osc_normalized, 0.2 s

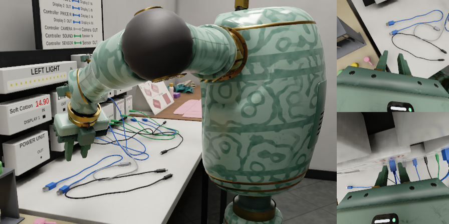R 643 -17 198, 49 7 -87, 16 -99 1, 28. L 366 354 153, 45 -26 -86, -50 -87 0, 28. Base. Camera -165 936 425, 43 -88 -22, -90 -44 0

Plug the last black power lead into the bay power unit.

[-0.080, -0.018, 0.116, -0.007, -0.018, 0.000, 0.49, -0.019, -0.076, -0.015, -0.001, 0.001, -0.153, 0.49, 0.000, 0.000, 0.000]
